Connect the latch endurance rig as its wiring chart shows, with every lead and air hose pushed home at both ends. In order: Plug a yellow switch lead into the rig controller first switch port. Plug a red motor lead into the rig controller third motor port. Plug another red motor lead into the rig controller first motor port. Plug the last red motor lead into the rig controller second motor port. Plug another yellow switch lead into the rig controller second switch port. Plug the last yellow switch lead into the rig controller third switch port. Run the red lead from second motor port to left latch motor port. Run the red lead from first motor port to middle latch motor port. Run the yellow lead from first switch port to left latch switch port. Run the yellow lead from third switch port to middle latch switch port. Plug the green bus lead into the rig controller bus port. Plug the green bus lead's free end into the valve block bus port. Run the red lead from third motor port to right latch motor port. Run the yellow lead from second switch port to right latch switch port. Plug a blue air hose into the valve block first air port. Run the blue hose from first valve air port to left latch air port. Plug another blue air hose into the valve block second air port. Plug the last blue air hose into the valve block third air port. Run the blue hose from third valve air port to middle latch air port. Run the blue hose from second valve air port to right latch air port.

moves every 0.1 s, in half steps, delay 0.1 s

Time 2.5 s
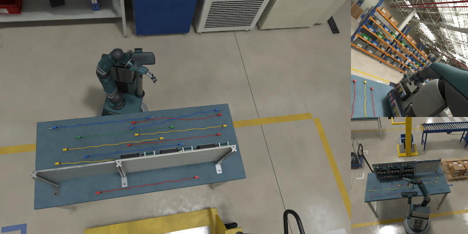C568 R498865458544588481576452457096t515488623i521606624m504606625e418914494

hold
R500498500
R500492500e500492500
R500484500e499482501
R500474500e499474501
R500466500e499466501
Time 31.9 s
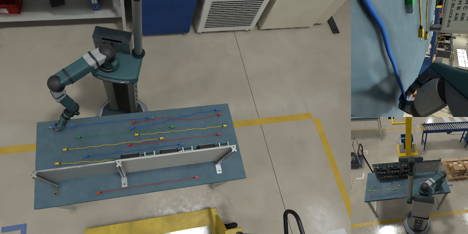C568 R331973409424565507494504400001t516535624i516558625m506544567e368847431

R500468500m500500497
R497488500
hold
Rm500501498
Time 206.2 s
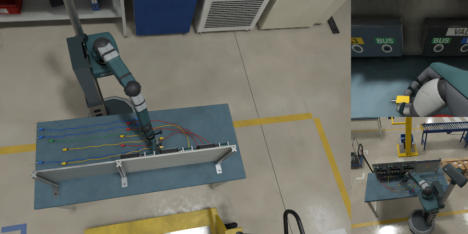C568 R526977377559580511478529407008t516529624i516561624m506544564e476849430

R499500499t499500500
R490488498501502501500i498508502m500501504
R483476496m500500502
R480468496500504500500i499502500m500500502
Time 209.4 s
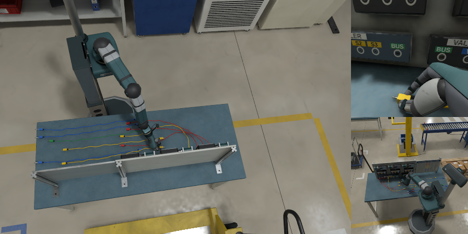C568 R526978378563578494496496400001t516536624i516560625m507544571e476856431

R500480500t500512496m500500497
R501460499
R500448500m500500497
R500448500
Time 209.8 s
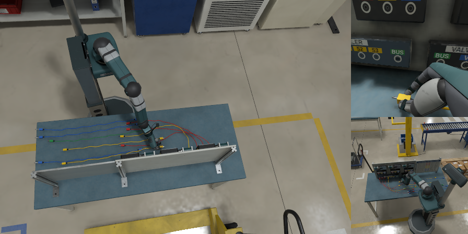C568 R526972378563578494496496400001t516536624i516560625m507544567e476852430

R500468500t501512496m500500497
R501490501
R501498501
Rm500501498
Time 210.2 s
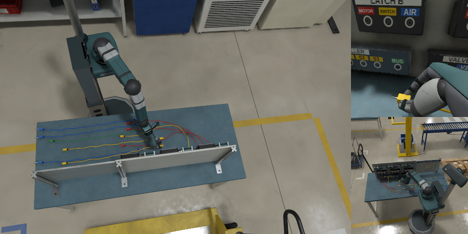C568 R526966378563578494496496400001t516536624i516560625m507544564e476845430

hold
R501496501503502497500t501514495i502487495
R506482500513512488500t501515495i502486495
R510468499524522478500i502485495
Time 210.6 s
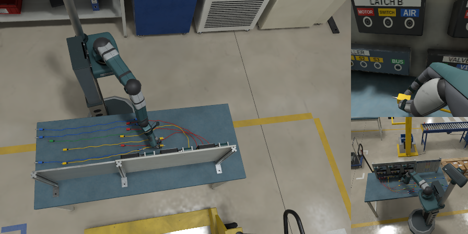C568 R526965378564577495494498400001t516536624i516560625m507545563e476844430

R514462501529528476500
R518462502532530473500
R522466504532530473500
R527472503532530473500t502517494i503483494
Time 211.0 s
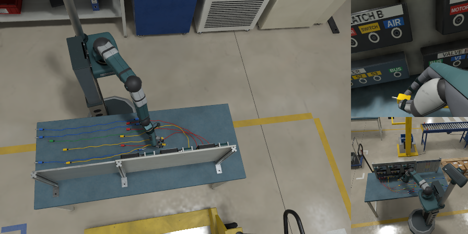C568 R530957378577564495475522406001t516536624i516560625m507545562e477837432

R531476504534530475500t501515494i502485494
R537480504534530475500
R541486506535532476500
R545492508534532477500t502517494i503484494
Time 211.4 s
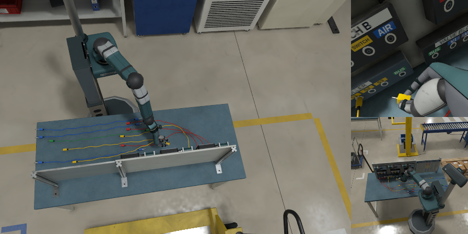C568 R537952379586550491463549422001t516536624i516560625m507545562e480833434

R549494506534532477500t501515495i502486495
R552498506534532477500t502517494i503484494
R552502506533534480500t501515495i502485495
R552506509535534482500t502519493i503482493
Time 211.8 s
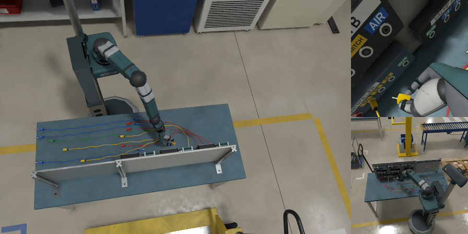C568 R548951380590539480457573447001t516536624i516560625m507545562e484833438

R552508509535536482500t502517494i503484494
R548510508533536483500
R542518507532538484500t501515495i502485495
R538526503530538486500
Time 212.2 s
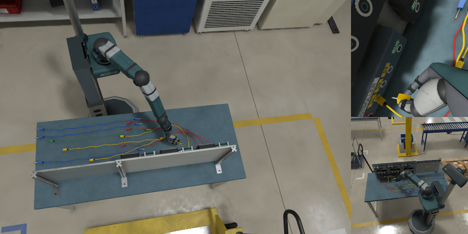C568 R559953381588534466458588478001t516536624i516560625m507545562e488837442

R529538490526536487500
R522542471520532490500t502516494i503483493
R516536458513522493500
R510522455506512497500t502520492i504480492
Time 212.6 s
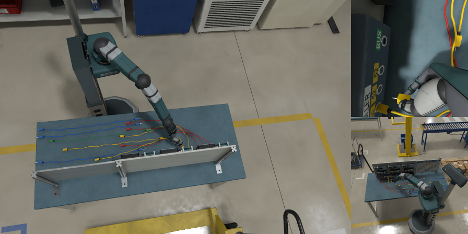C568 R564961376580534451464593504001t516536624i516560625m507545562e490849443

R504510472t502524490i504477490
Rt502522491i503479491
R499500501500500500500t502514495i500485494
hold
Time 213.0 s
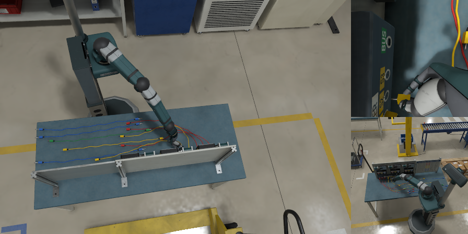C568 R565963372579534448464593507000t515537624i516560625m507545562e489858443

Rt503515495
hold
hold
R500498500
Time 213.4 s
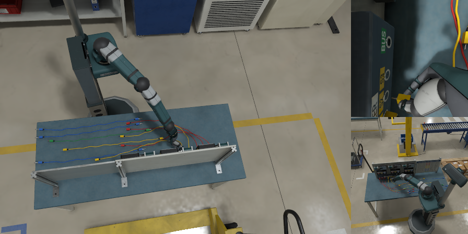C568 R565963372579534448464593507001t516536624i517560625m507545562e489857443

hold
hold
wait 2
R502500490503506497500
R504500480504512496500
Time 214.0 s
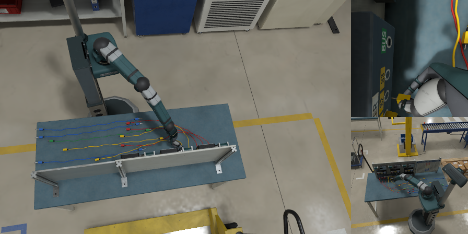C568 R565963372579534448464593507001t516536624i517560625m507545562e489857443

R504500478
R502500482
R502500490
Rt505517494i502484494
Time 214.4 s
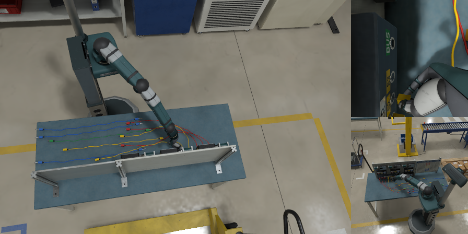C568 R566963368576534445466594511001t515536624i517560625m507545562e488862442

Rt505520492i502480492
Rt505524490i503477490
Rt505527488i505475489
Rt506529486i506472486
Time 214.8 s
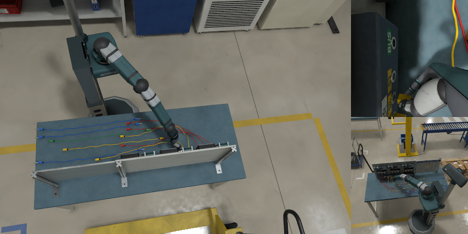C568 R566963367576534445466594510001t516537624i516559625m507545562e488862442

Rt506532484i505468483
hold
R500500497
R502498490504502504500
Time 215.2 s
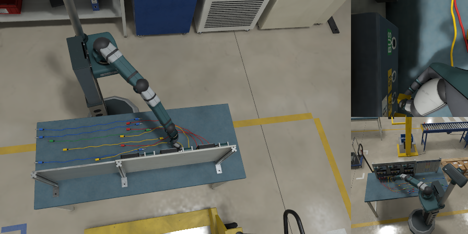C568 R566963367577533445467594510000t516537624i516559625m507545562e488862442

R504494483508502509500
R505492476508502509500
R507492475507500507500
R505494476
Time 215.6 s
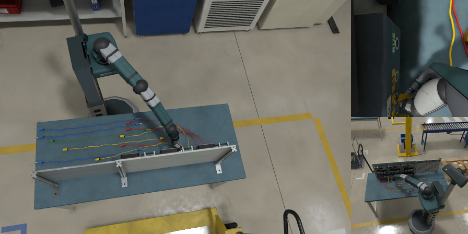C568 R566962366574540446462591515000t514538624i516560625m507545562e487867443

R505494482500500500500t505531484
hold
hold
hold
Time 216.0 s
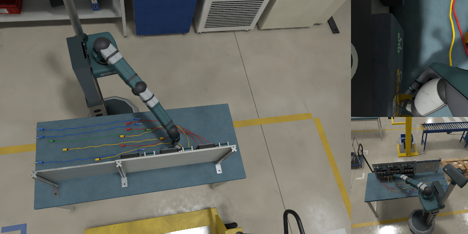C568 R566962364573542447460590516000t512539623i515561625m507545562e485873444

R503498494
R500500500500500500500t506523490i505474489
Rt502508497i502491497
Rt500499500i500501500
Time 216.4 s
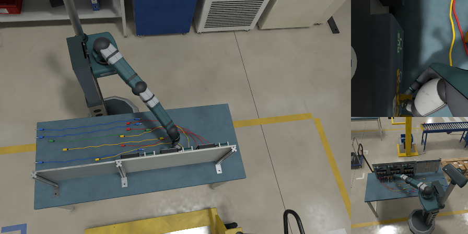C568 R566962364573542447460590517000t512539623i515561625m507545562e485871443

Rt500497500i500503500
Rt500496500i500504500
Rt502491501i500505500m500499505
Ri500503500m500499504
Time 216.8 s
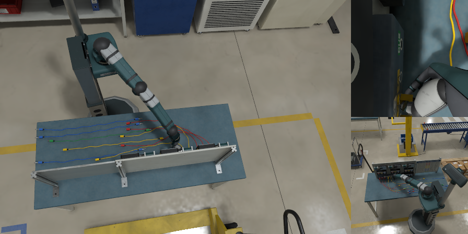C568 R566962364573542447460590517004t512536623i515565625m507545562e485871443

Rt502494501i499500500m500498508
Rt502497501i500498500m500500506
Rt502498501m499500506
Rt503498501m499501503
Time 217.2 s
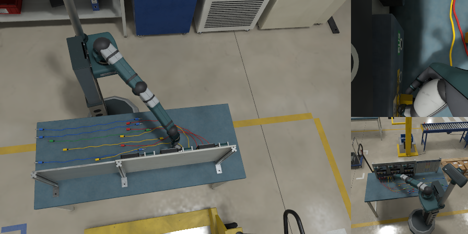C568 R566962364573542447460590517010t513529624i515567625m507543570e485871443

Rt503497501m500500502
hold
R499498501m500500501
R485490511t503497501
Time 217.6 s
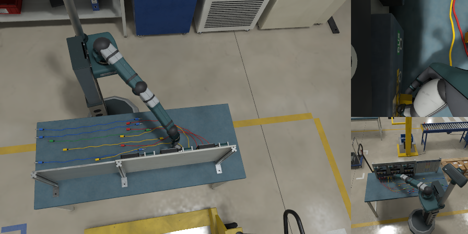C568 R566962364573542447460590516011t514529624i516566625m507543573e485871443

R471482524
R459474535499496501500t500505500i500495500
R446466544491486505500t499507499
R436460545484474506500t499508499i500495500
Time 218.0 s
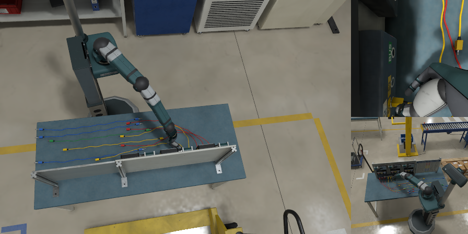C568 R560958370575542448459590514009t516529625i516564626m506543574e488853441

R433468540477464510500i500496500
R436482531471458513500t500508497i501491497m500500499
R441492524470458514500t499503500i500496500m500500501
R443498520468458516500t500507498i501492498m500500499
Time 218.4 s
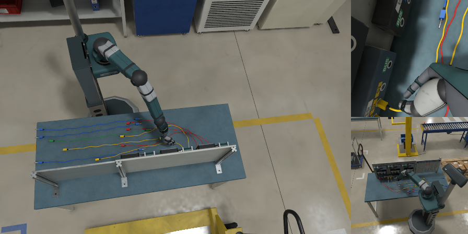C568 R546952378584539462453587486000t516538623i516556624m506543574e485833439

R445502518468460516500t500496501i500503501m500501500
R444504516467460517500t501503499i501495498
R447504516467460520500t500496501i500503501m500500501
R447504516467462520500t500504499i500496499m500499500
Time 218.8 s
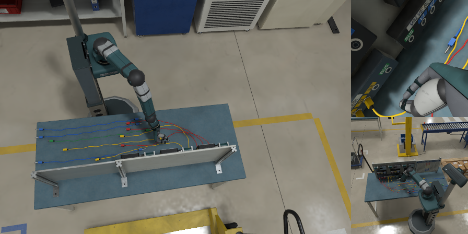C568 R535952383588543478452573452000t516539623i517553624m506544574e481829437

R447504516467464520500t501513495i502488495m500500497
R447504516465464521500t502522491i504479490m500500497
R450504516465464524500t502518493i503483492m500500497
R450504516465466524500t499494502i499506502m500499500
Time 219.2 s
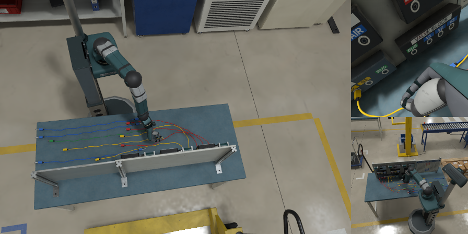C568 R523953387584553489459550424000t515542622i517551623m506544571e477828434

R450504519466468525500t500496501i499504501m500500503
R450506519465468527500t500495502i499506502
R452508519465468527500t500498501
R454510521466470528500i500502501
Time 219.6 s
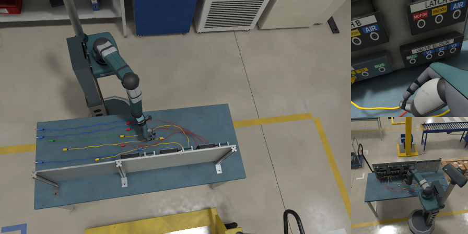C568 R512955391574567493473521406000t515537624i517556625m506543574e474828431

R455510519468474527500
R462510518472478523500
R478508512485488514500t500501500i499499500
R493504504496496504500
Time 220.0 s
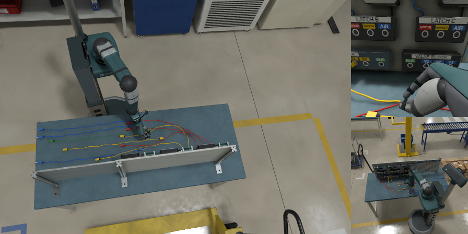C568 R503957394562577490489497401000t515537624i516557626m506544574e471831429

hold
hold
R528504498503496500500
R554510497504494499500
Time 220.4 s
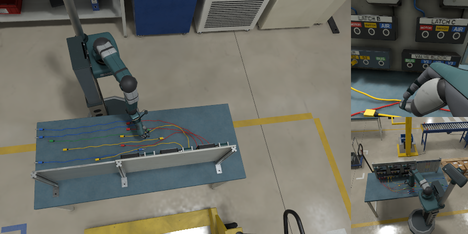C568 R503958394562578490489496401000t515538624i516557626m506544574e471832428

R561522495506492500500
R554532497506494500500
R537542499504496499500
R518548499
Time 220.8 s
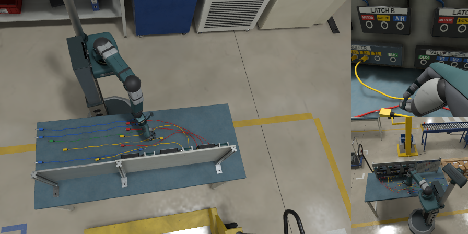C568 R515963394563578496494500400000t515538624i516557626m506544574e476835431

R506550500
R501544501
R500528500
hold
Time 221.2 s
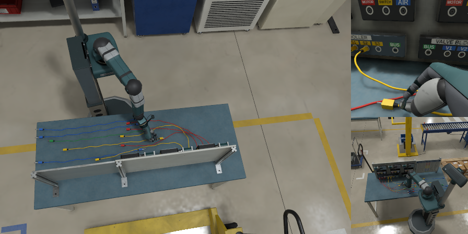C568 R517973394563578497495500400000t515538624i516557626m506544574e477846431

hold
hold
hold
R497498500496496501500t500495500i499505499
R497500500491494502500t500490500i499509499
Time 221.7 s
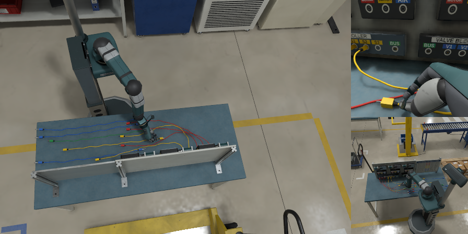C568 R517973394563578497495500400000t515538624i516557626m506544574e477847431

R499510501493496501500
R501520501
R510520502500498500500
R517516504500496500500
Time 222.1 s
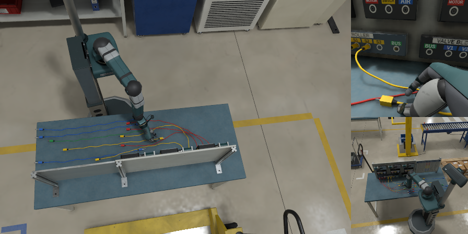C568 R517975394562578495497496400011t515528624i515565625m506544574e477850431

R524508502500496500500
R528502504500496500500
R531502504500494500500
R529502505500494500500
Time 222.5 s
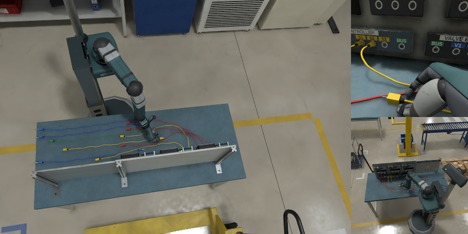C568 R521977394563578497500496400011t515528624i515565625m506544574e479852433

R520500504
hold
hold
Rt499505500i500496500
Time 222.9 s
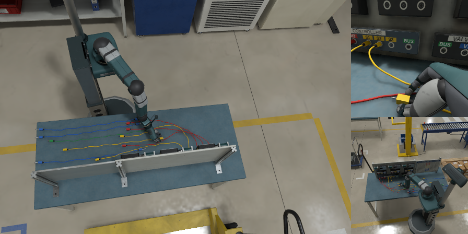C568 R525977395563578499503496400011t515528624i515565625m506544574e481852434

hold
Ri500496500
Rt500504500i501496500
Rt500504500i501496500
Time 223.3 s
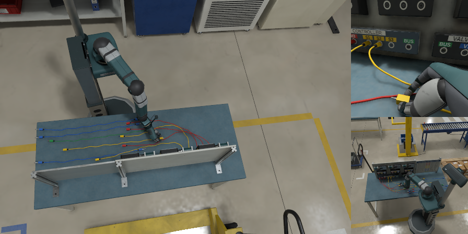C568 R525977395563578499503496400005t515533624i515561625m506544574e481852434

Rt500504500i500498500
Rt500510497i501490497m500500499
Rt501520492i503480492m500500497
R500498500t501518493i503482493
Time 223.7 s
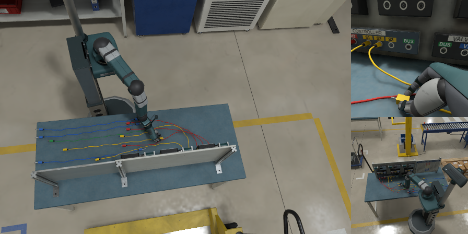C568 R525977395563578499503496400001t515535624i516559625m506544573e481852434

R500480500t501513496i502487496m500500497
R500460500m500500497
R500448500m500500497
R500448500m500500497
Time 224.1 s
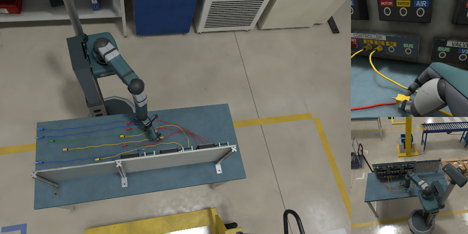C568 R525972395563578499503496400001t515535624i516559626m506544569e481848434

R500468500
Rm500500497
R501500501
Rm500500497
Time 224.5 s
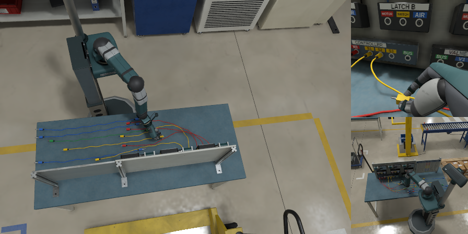C568 R525966395563578498503496400001t515535624i516559626m507544566e481841434

hold
R500496500503502497500t502515495i503485495m500501498
R503484497513512491500t502516494i503484494m500501498
R506472495525522483500
